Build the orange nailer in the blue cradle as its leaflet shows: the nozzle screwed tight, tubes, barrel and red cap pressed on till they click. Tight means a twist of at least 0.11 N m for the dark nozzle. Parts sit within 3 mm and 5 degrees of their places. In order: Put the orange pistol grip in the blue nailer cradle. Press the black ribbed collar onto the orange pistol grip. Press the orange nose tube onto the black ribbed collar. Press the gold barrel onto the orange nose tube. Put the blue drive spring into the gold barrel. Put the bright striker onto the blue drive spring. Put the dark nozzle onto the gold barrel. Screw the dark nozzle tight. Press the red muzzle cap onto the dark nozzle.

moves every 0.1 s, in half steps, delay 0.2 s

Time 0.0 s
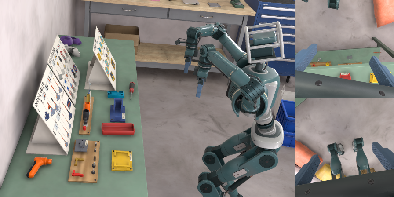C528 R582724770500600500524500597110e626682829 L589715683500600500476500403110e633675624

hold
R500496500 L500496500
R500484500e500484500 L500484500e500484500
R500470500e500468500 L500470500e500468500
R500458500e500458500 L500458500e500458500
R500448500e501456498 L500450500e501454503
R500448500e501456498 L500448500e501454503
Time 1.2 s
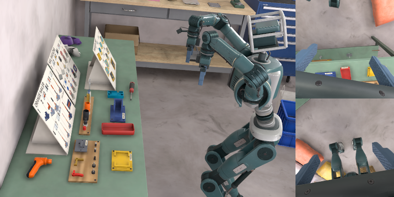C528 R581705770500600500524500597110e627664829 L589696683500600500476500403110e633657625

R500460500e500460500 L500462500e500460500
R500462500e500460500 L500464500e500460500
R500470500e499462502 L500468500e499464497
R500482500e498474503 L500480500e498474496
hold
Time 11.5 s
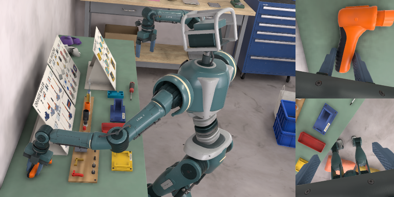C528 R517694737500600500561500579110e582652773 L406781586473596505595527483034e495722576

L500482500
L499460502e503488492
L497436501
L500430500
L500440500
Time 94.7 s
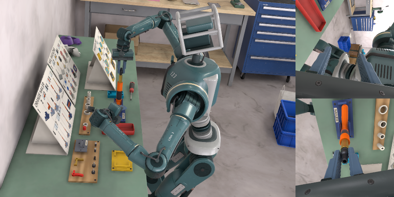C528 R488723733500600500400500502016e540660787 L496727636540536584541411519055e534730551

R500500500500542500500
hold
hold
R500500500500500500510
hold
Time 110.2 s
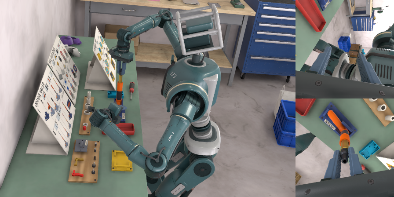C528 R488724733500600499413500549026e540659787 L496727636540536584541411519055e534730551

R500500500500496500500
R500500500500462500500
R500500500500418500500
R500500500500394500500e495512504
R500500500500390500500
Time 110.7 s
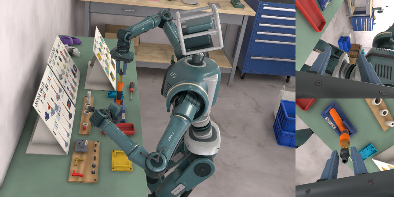C528 R488724733500600499402500520026e539660787 L496727636540536584541411519055e534730551

R500500500502388501500
R500502500500388500500
R500500500500388500500e497514505
R500500500500390500500
R500500500500390500500
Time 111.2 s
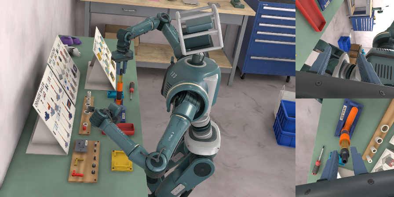C528 R488724733500600500433500426026e538664789 L496727636540536584541411519055e534730551

R500500500500388500500e498512503
R500500500500388500500
R500500500500388500500
R500500500500388500500e498510503
R500500500500390500500
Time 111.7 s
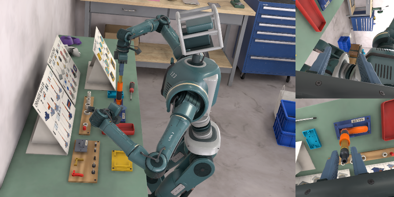C528 R488724733500600500531500405026e537668790 L496727636540536584541411519055e534730551

R500500500500390500500
R500500500498388499500e498512503
R500500500498388499500
R500500500500388500500
R500502500500388500500e497506501
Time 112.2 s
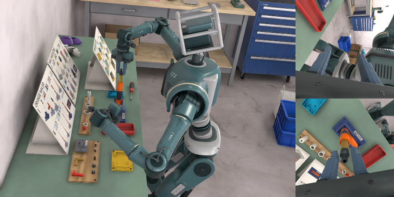C528 R488724733500600500598500479026e536671791 L496727636540536584541411519055e534730551

R500500500500390500500
R500500500500390500500
R500500500500388500500
R500500500500388500500e499508502
R500500500500388500500
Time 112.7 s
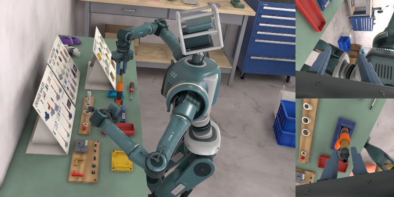C528 R488724733500600500567500574026e535674791 L496727636540536584541411519055e534730551

R500500500500388500500
R500500500500390500500e497508501
R500500500500390500500
R498500499500392500500e497506501
R500500500500426500500
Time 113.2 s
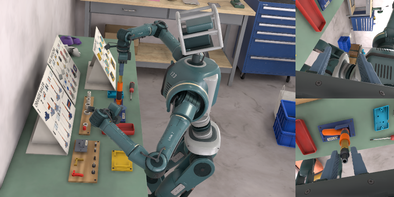C528 R488724733500600500470500596026e535677791 L496727636540536584541411519055e534730551

R500500500500470500500
hold
hold
R500500500500500500474
hold
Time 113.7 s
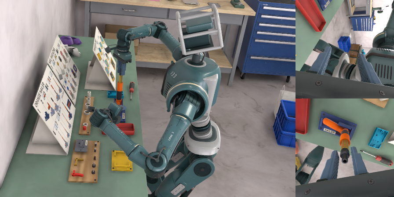C528 R488724733500600500441500580026e535677791 L496727636540536584541411519055e534730551

hold
hold
R500500500500504500500
R500500500500538500500
R500500500500582500500e503492499
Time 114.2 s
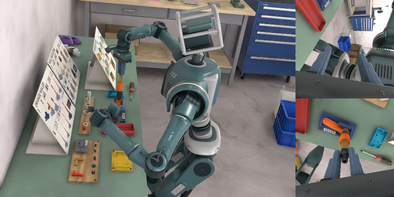C528 R488724733500600500441500581017e535677792 L496727636540536584541411519055e534730551

R500500500500606500500
R500500500500610500500
R500500500500610500500e502486497
R500500500500612500500
R500500500500612500500
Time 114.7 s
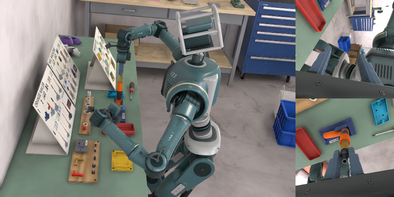C528 R488725733500600500528500596017e535675791 L496727636540536584541411519055e534730551

R500500500500610500500
R500500500500610500500e502486497
R500500500500612500500
R500500500500612500500
R500500500500612500500e502488497
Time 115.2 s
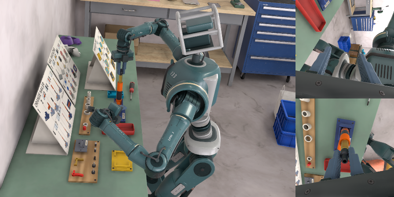C528 R488725733500600500597500524017e536672791 L496727636540536584541411519055e534730551

R500500500500612500500
R501500498500612500500
R500500500500612500500e504488498
R500500500500610500500
R500500500500612500500
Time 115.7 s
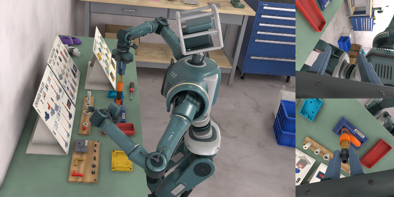C528 R488725734500600500569500428017e537669790 L496727636540536584541411519055e534730551

R500500500500612500500e504486498
R500500500500612500500
R500500500500610500500
R500500500500612500500e505484496
R500500500500612500500
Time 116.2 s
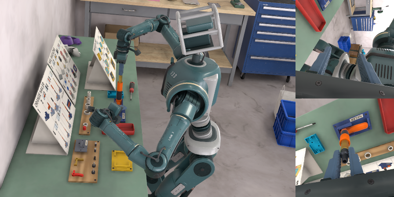C528 R488725733500600500473500404017e537667789 L496727636540536584541411519055e534730551

R500500500500610500500
R500500500500612500500
R500500500500612500500e504482493
R500500500500608500500
R500500500502574501500
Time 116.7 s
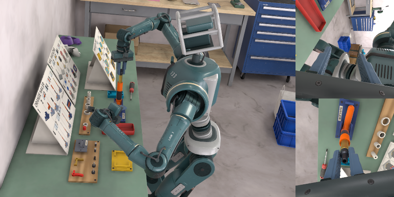C528 R488725734500600499403500475017e538662788 L496727636540536584541411519055e534730551

R500500500500532500500
hold
hold
R500500500500518500500
R500500500500532500500
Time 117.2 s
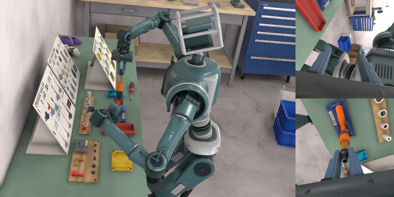C528 R488725733500600500400500507016e539661788 L496727636540536584541411519055e534730551

R500500500500532500500
R500500500500524500500
R500500500500514500500
hold
hold
